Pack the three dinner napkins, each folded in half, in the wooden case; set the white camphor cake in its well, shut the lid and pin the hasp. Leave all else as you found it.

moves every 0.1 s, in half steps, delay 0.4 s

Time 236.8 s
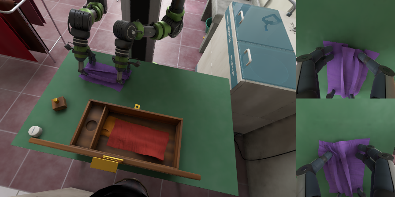C562 R431663380501600503526497597058t500458644i512534646m488532647e435636477 L477663368500600502475502403063t500544643i512463646m488464646e541637438

Lt500482498i500510499m500512498
Lt500486498i500510499m500511498
Rt500493502 Lt500491499i500508499m500508499
Rt500494501 Lt500496500i500505500m500505500
Rt500493501 Lt500500502i500502501m500502501
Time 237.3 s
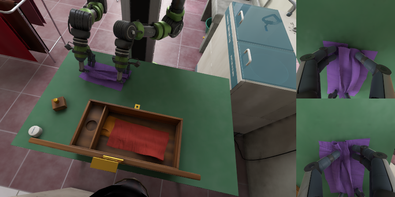C562 R431663380500600502526498597036t500474644i512527646m488527646e435636477 L477664368500600502475502403036t500527643i512472645m488474645e541637439

Rt500493501 Lt500502502
Lt500502502m500500501
Rt500494501 Lt500502501m500500501
Li500500501
Lt500502501
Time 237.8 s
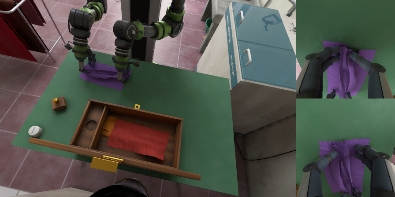C562 R431663380500600502526498597044t500469645i512530646m488530646e435636477 L477663368500600502475502403023t500520644i512479645m488481645e541637439

hold
Rt500497500
Rt500492500i500505500m500505500 Lt500502501i500499501m500499501
Rt500482499i500513500m500514500 Lt500513504i500488503m500488504
R501504502t500471498i500521500m500521500 Lt500531504i500466504m500466504
Rt500462496i500525500m500526500 L501504502t500544501i500456501m500456501
Rt500459493i500526500m500526500 Lt500545496i500459497m500453496
R500502500t500467492i500523500m500524500 Lt500533493i500458492m500460492
Rt500494500i500516499m500522498 Lt500522493i500462490m500482495
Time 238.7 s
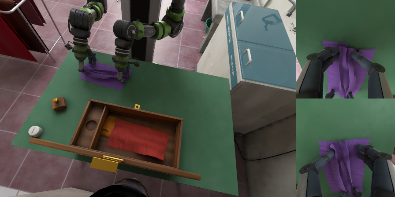C562 R431663380500600502526498597071t500453645i512542647m488541647e435636477 L477663368500600501475501403042t500531648i512471649m488472649e541637438

Rt500509505i500507499m500516496 Lt500515494i500483494m500497499
Rt500514507i500501500 Lt500507497i500503501m500505502
Rt500508504m500499500 Lt500496502i500510504
Rt500506502m500495502 Lt500491504i500509504
Rt500505502m500494502 Lt500491505m500502501
